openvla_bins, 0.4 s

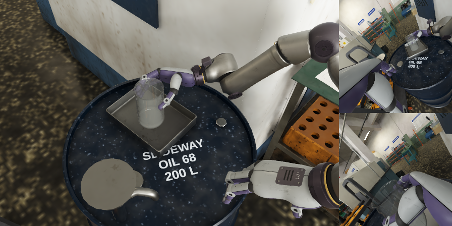R -59 -47 939, -63 74 -25, -76 -51 40, 80, tips 16 3 137, 27 99 138, 5 100 138, -16 100 134. L 183 164 600, 1 62 79, 90 34 -28, 106, tips 17 12 136, 28 -115 137, 5 -116 138, -18 -116 134. Camera 822, -1 -62 -79

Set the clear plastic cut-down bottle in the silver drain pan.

128 130 131 128 128 128 158 129 128 129 128 128 128 128 128 128 128 128 128 128 128 128 128 128 128 255 128 128 128 128 128 128 128 128 128 128 128 128
